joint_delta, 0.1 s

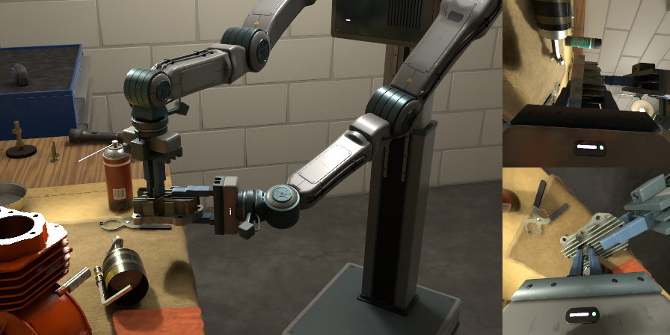R joints 65 -5 29 -2 -94 2, 813 -183 161, -1 0 -100, -4 100 0, 10. L joints 43 -16 29 93 -48 -22, 790 -143 124, 49 -87 -1, 0 -1 100, 46. Torso joints 888. Camera 1632 598 709, -76 -51 -41, -56 83 -1

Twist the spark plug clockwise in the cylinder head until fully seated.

R492500517501497880490 L497500506500499501490
